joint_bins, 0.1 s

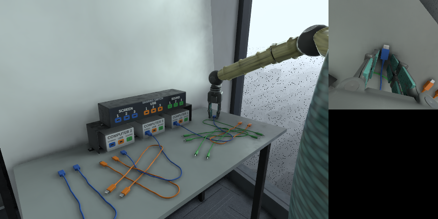R joints 105 45 46 67 -70 -63 71, 903 -523 25, 5 -6 -100, -84 -54 -1, 32. Torso joints 620. Camera 79 353 430, 81 -50 -30, -53 -85 -2

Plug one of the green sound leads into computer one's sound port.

131 129 128 131 128 126 124 73 128
